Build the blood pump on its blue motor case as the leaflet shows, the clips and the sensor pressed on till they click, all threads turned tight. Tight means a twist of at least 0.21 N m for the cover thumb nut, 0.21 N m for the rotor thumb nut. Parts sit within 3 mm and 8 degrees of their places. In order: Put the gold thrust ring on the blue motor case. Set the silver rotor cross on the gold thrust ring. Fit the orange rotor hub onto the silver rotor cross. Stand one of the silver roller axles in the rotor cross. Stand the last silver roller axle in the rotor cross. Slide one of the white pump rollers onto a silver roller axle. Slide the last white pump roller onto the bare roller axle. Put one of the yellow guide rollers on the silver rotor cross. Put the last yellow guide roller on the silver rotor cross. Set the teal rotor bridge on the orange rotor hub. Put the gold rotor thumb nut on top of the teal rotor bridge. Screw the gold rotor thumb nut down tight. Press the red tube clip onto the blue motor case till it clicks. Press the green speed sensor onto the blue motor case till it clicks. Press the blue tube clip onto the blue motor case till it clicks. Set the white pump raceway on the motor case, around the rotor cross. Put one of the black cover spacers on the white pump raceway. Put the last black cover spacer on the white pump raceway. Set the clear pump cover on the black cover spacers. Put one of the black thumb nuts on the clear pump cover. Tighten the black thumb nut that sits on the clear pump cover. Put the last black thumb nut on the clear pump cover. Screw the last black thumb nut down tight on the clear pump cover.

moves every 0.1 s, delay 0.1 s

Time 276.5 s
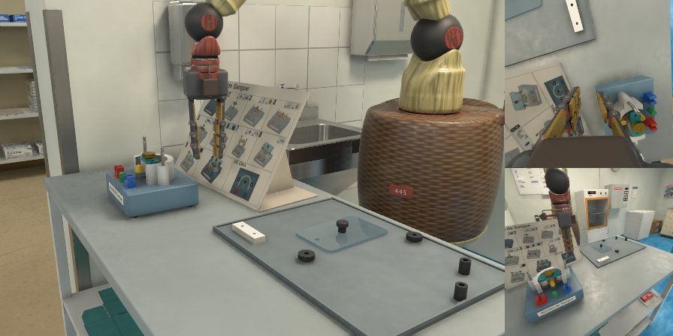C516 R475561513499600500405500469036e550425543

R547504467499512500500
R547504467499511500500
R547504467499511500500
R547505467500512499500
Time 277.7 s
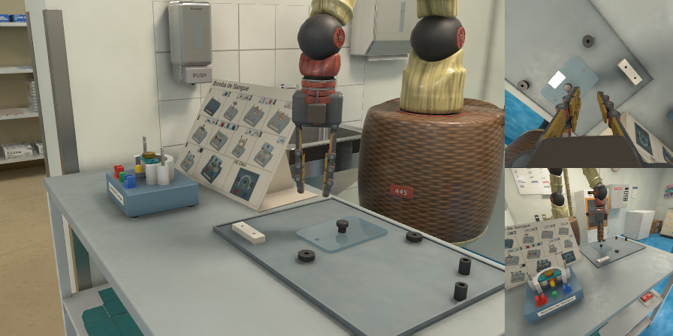C516 R529568473498600500401498516036e576419522

R545504467499512499500
R545505468500511499500
R545505467500511499500
R545505467499512499500
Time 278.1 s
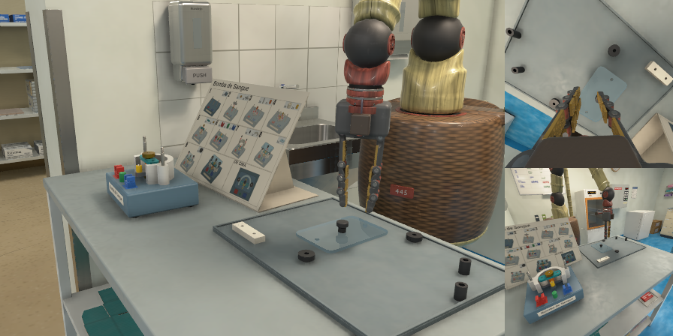C516 R550571458499600501406499534036e585420515

R545504467499512499500
R545504467499511499500
R545505468499511499500
R543505468499511500500
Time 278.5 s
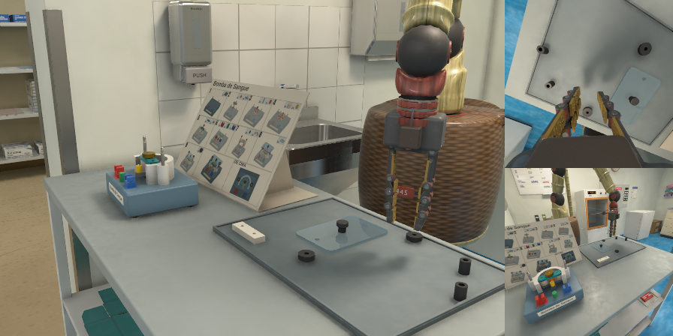C516 R569573444499600501413499549036e593423506

R540506471499510500500
R533506475499506499500
R526506482499503499500
R517505488
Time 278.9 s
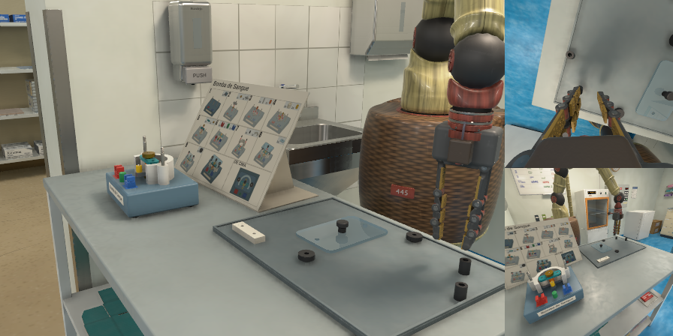C516 R584577432499600501419498559036e601427499

R510505494499501499500
R504504498
R501502500
R500501501
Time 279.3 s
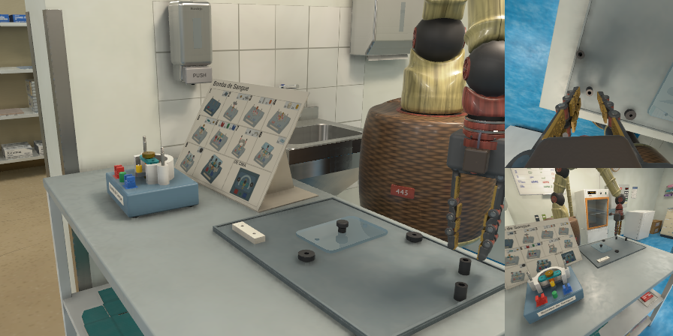C516 R588579429499600500420499560036e604429496

hold
hold
R500498502
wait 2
R499498502
R498498502
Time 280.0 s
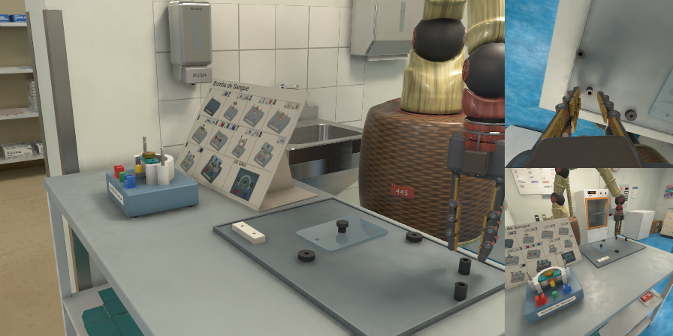C516 R588580429499600500420499560036e604430495

hold
R499498502
hold
hold
hold
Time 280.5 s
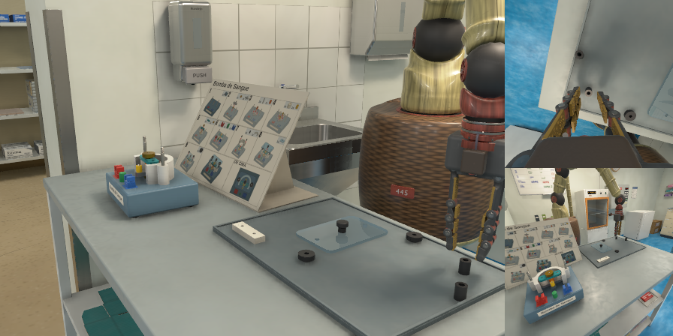C516 R588579430499600500420500560036e603429496

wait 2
R500505501
R500511501
R500515502
R500514501
R500510502
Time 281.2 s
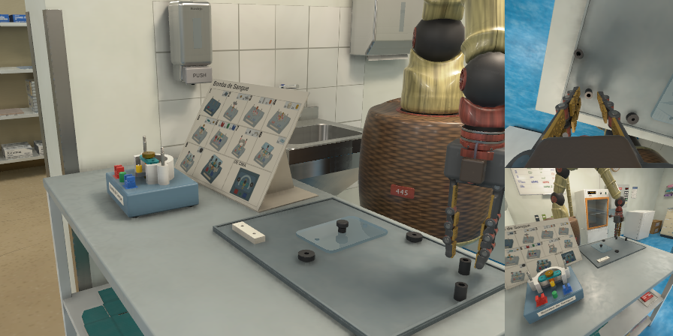C516 R588584430500600500420499560036e603432493

R500505502
R500500501
R500499501
R500499501500500500471
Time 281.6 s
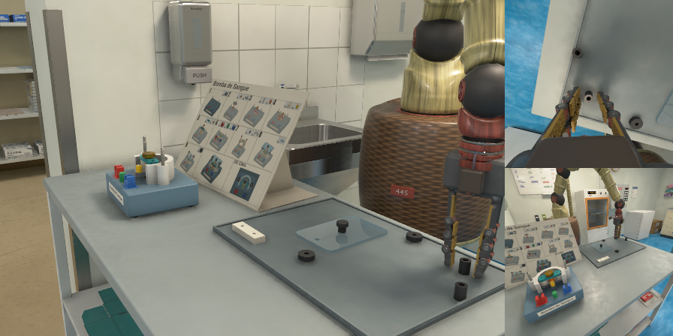C516 R588587430500600500420499560036e602434492

hold
hold
hold
hold
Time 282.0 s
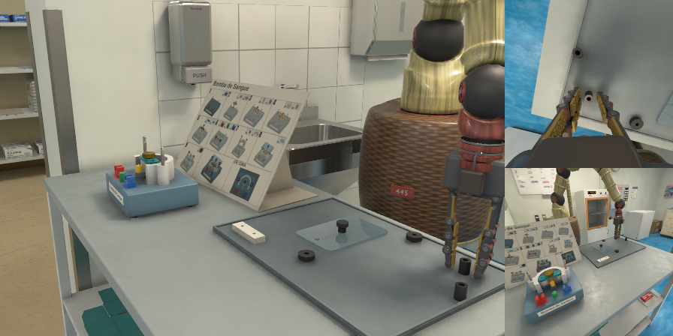C516 R588587430500600501420499560034e602435492

hold
hold
hold
hold
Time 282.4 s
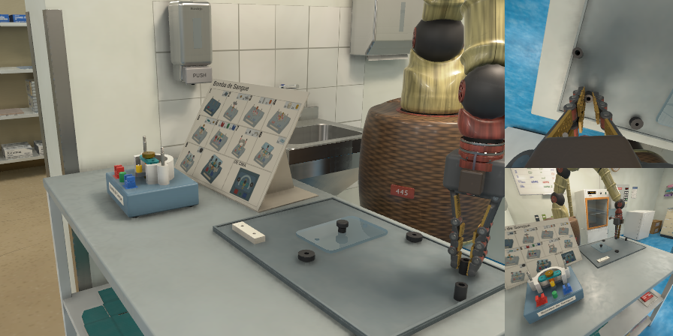C516 R588587430500600500420499560015e602434492

hold
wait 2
R498492502
R495486504
R484481510
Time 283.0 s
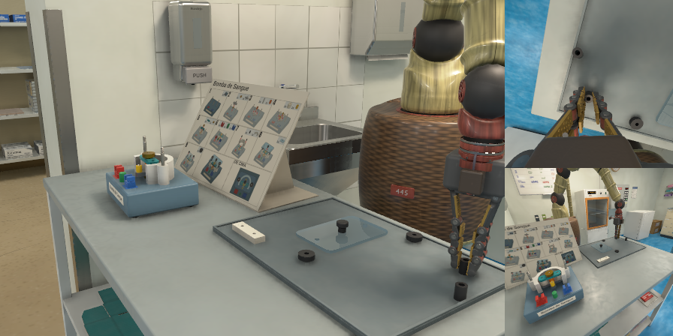C516 R588587430499600501420499560015e602434492

R473481519500502500500
R462481525500504500500
R456483528500505500500
R453484529500506500500
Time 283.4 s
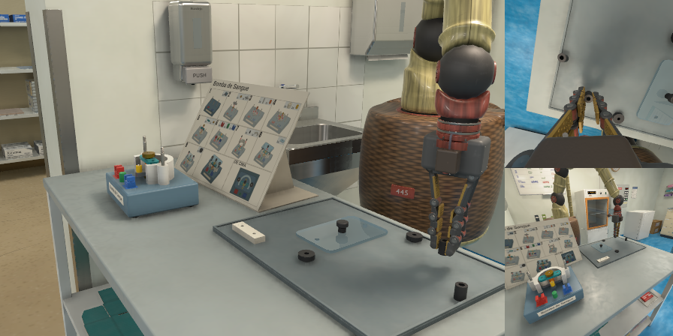C516 R578580436500600500422500562015e598428499

R452485530501506500500
R453486530501506501500
R453486530501506501500
R452486530501506501500
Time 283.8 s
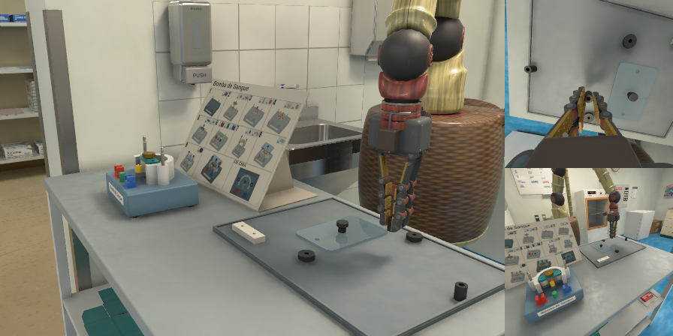C516 R561575446501600500426501568015e589424507

R452486530501506501500
R452486530501506501500
R452487530500506501500
R452487530500506501500
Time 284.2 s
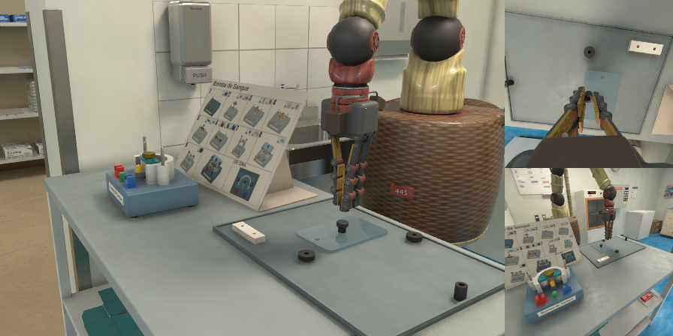C516 R539569459500600500433500574015e580421515

R452487530501506501500
R452486530501506501500
R452486529501506500500
R453486529500506500500
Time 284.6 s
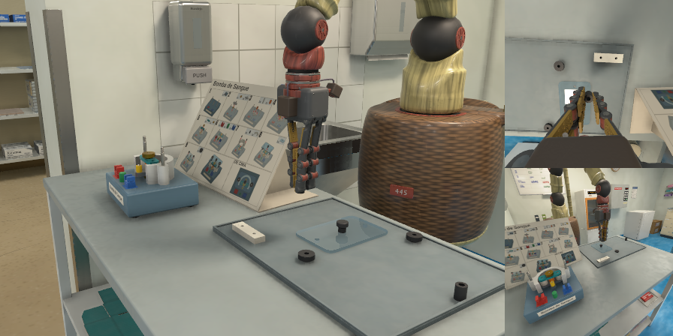C516 R519564471500600500440500580015e572420522

R453487530501506501500
R453487530501506501500
R453486529501506501500
R453486529500506501500
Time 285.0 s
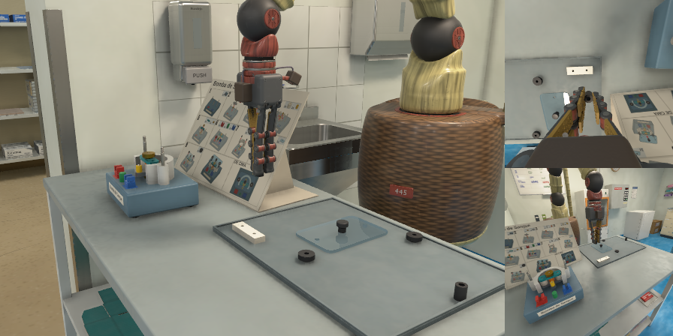C516 R500559482500600500447500585015e564421529

R453486529500506501500
R453487529500506501500
R453486529501506501500
R454486529501506501500
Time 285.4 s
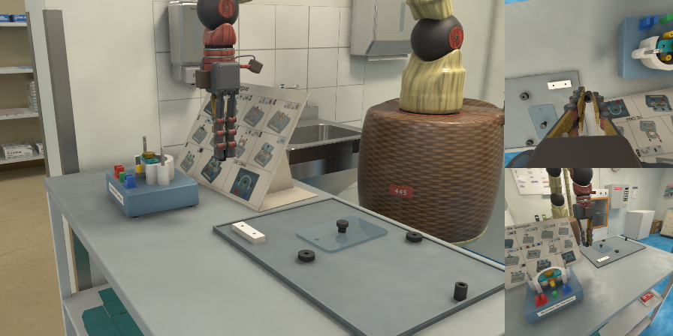C516 R480554494500600500454500589015e555423535

R454486528500506501500
R456488527500506501500
R459489526500505501500
R466492522501503501500
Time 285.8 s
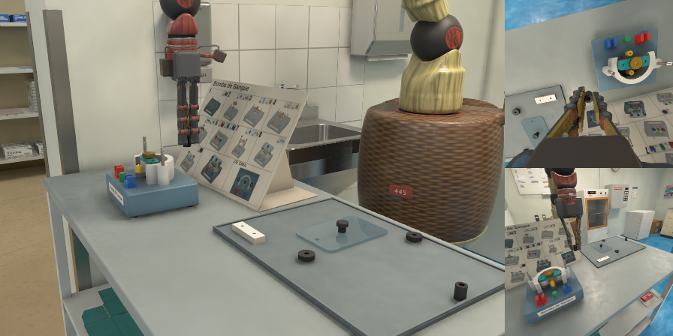C516 R460549506500600500462500593015e546428540

R473494518501502501500
R482499512
R489501507
R497502503
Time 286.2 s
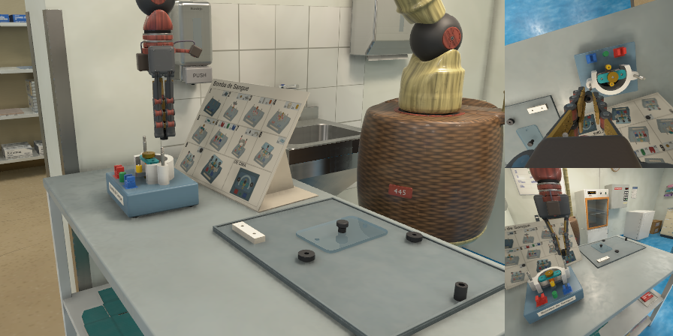C516 R448547513500600501465499594015e539433543

R500501501
hold
hold
hold
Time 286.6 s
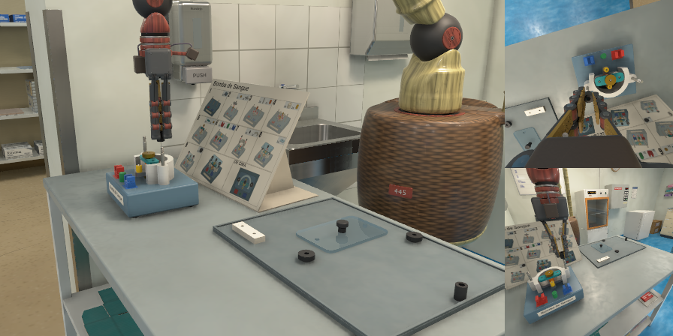C516 R447549514500600501465499594015e538434543

hold
hold
R503498499
R504498499
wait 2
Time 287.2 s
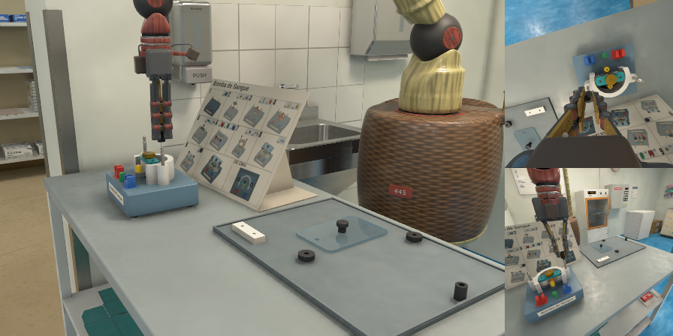C516 R447549514500600501465499594015e538434543

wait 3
R502498500
hold
hold
R502502500
R502506500
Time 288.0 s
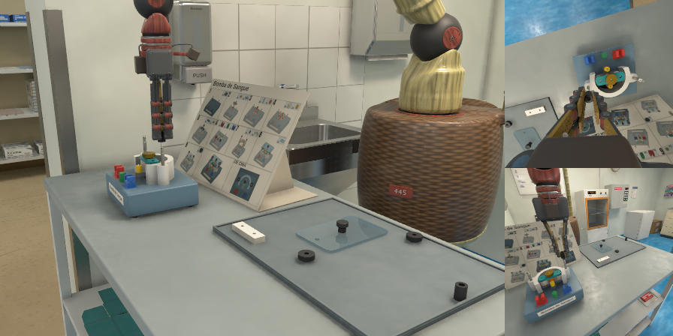C516 R447549514500600501465499594015e538434543

R502508500
R501506500
R501504500
R502502500
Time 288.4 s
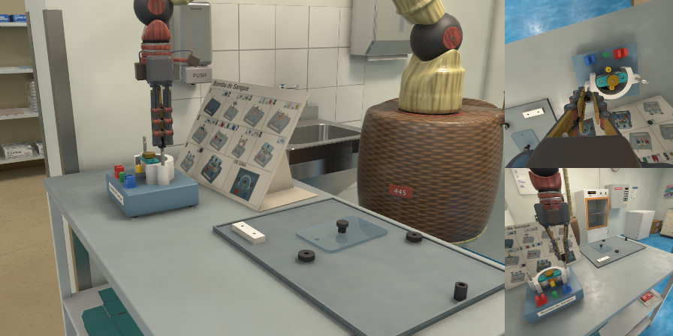C516 R447553514500600501465499594015e537436542

hold
hold
hold
R501503500499500500500
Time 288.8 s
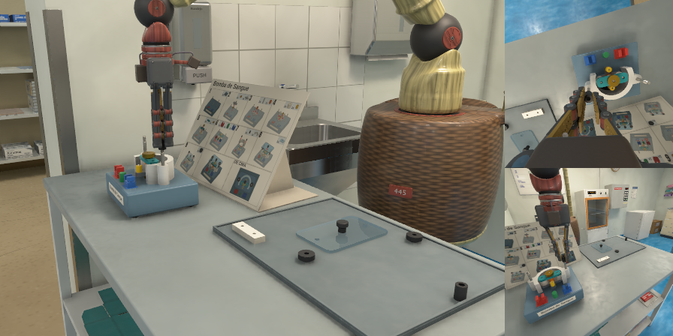C516 R447553514500600501465499594015e537436542

R501509500
R502515500
R502516500
R502515500
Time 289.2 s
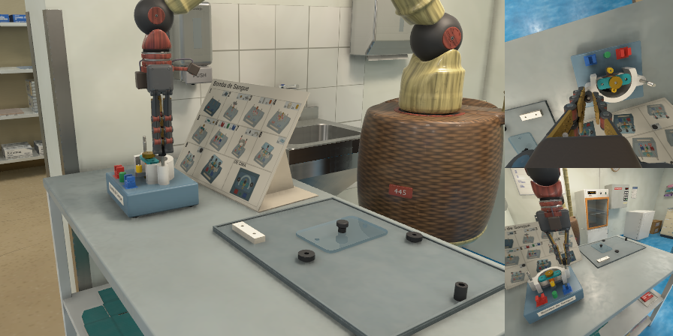C516 R447558514500600500465500594015e536438542

R502511500
R502507500
R502503500
hold
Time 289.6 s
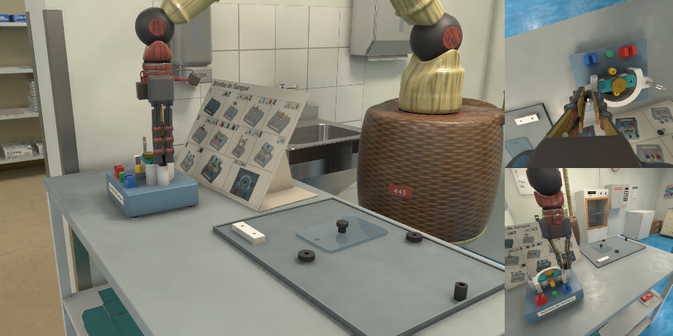C516 R447563514500600500465500594015e534440541

hold
R502499500500500500515
hold
hold
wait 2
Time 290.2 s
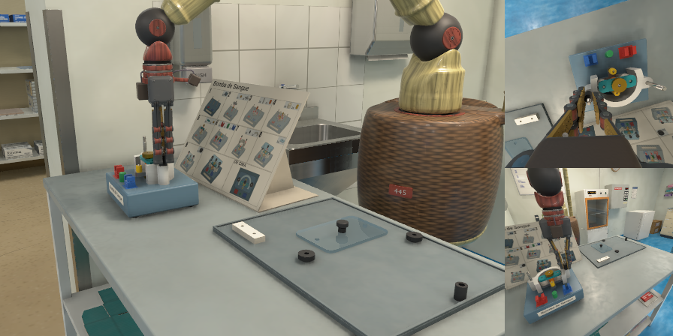C516 R447563513500600500465499594016e534441541

hold
hold
hold
hold
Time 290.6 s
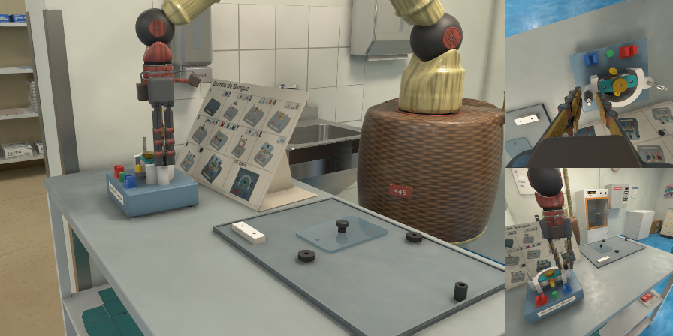C516 R447563513500600500465500594030e534441541

hold
R501492500
R502484500
R504472499
R508465496500500500506
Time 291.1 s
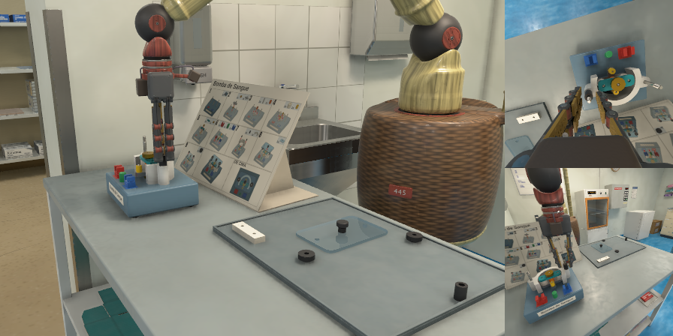C516 R447560513500600500465500594030e535439542

R516467488
R527474480
R537486472
R543494466
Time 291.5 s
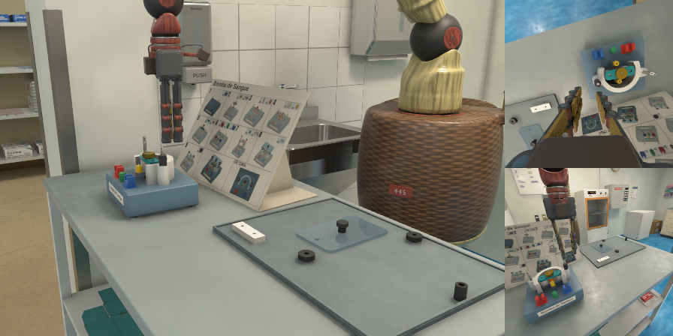C516 R455548508499600500465500594031e542431541

R546503465
R545506465500499500500
R546509466
R545509466
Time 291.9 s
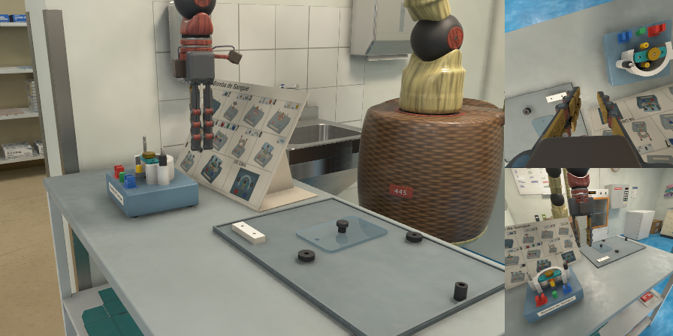C516 R473550493499600501465499593036e552425535

R545508466
R546509465499499499500
R545508465
R546510465
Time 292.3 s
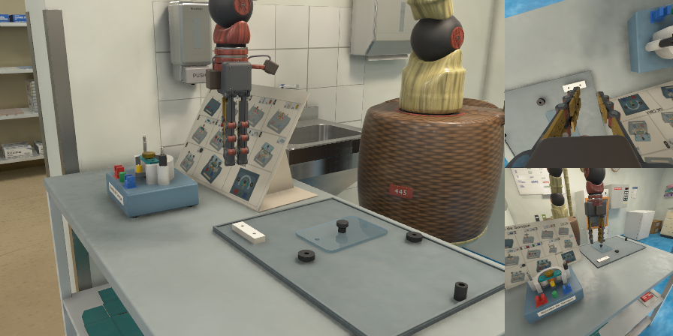C516 R488554480499600501464499593036e560423528

R545508465
R546509465
R545509466500499500500
R545510466
